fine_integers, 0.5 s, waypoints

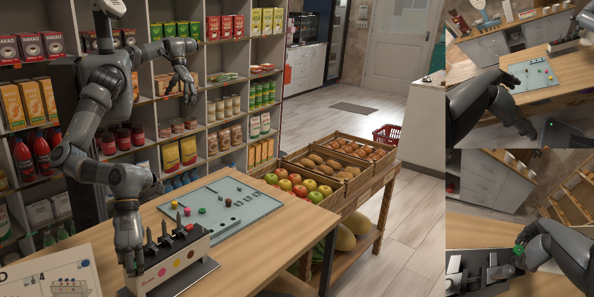R 167 -781 994, 0 1 -100, -1 -100 -1, 25, tips 18 26 124, 25 69 125, 6 68 124, -14 42 57. L 320 -35 1220, -37 -12 -92, -69 69 19, 96, tips 17 13 122, 29 -106 123, 6 -107 125, -18 -107 121. Base. Camera 259 -1512 1616, 16 90 -40, 99 -17 0
16738,-78125,99405,-31329,95,-23,2541,1762,2634,12352,2548,6861,12481,560,6788,12414,-1350,4247,5745,31986,-3459,122000,10940,-25223,-567,9600,1685,1263,12196,2906,-10599,12349,560,-10690,12459,-1799,-10703,12099,0,0,0

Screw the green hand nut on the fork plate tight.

16689,-78112,99374,-26816,-16118,-77,2568,1642,2700,12344,2547,6646,12473,560,6843,12416,-1344,4149,6190,32014,-3490,122003,10946,-25228,-566,9600,1684,1263,12196,2906,-10597,12349,560,-10689,12459,-1799,-10703,12099,-6,0,1
